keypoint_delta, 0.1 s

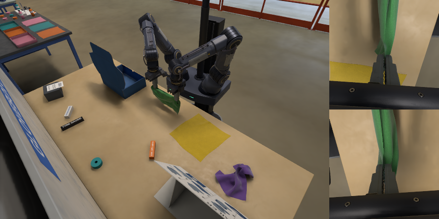R -109 749 988, 0 100 0, -70 0 -72, 2. L 27 750 853, 0 100 0, 70 0 72, 2. Base. Camera 1675, -4 70 71, 100 6 0

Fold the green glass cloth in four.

R511493511498499498504499504 L510492510498500496504500503 B500500500
